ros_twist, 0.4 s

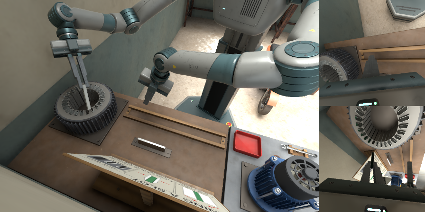R 780 -252 239, 31 66 -68, -95 23 -21, 11. L 593 -108 106, 12 -30 -95, -37 87 -32, 0. Base. Camera 919 258 670, -48 -42 -77, -68 73 2

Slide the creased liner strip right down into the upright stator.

right_twist: {linear: {x: 0.037, y: -0.024, z: -0.040}, angular: {x: 0.10, y: 0.33, z: -0.22}}
right_gripper: {position: 0.010}
left_twist: {linear: {x: 0.000, y: 0.000, z: 0.000}, angular: {x: 0.00, y: 0.00, z: 0.00}}
left_gripper: {position: 0.004}
cmd_vel: {linear: {x: 0.000, y: 0.000}, angular: {z: 0.000}}
